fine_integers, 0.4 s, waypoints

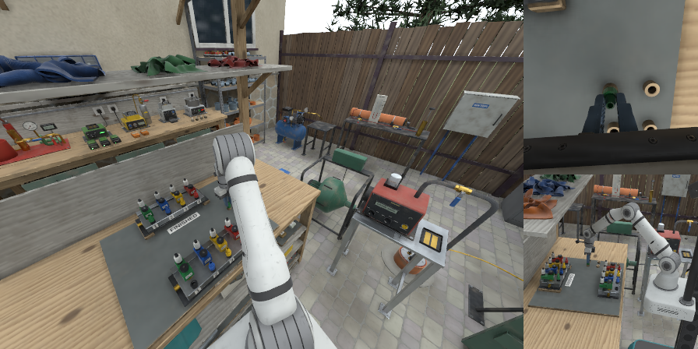R 642 -162 61, 1 0 -100, 17 -99 0, 15. Base. Camera -6 98 728, 65 -49 -58, -60 -80 0
64157,-16246,6089,31286,2630,106,1512,0,0,0

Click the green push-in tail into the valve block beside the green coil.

64103,-16186,6562,31286,2628,109,33,21,0,-1
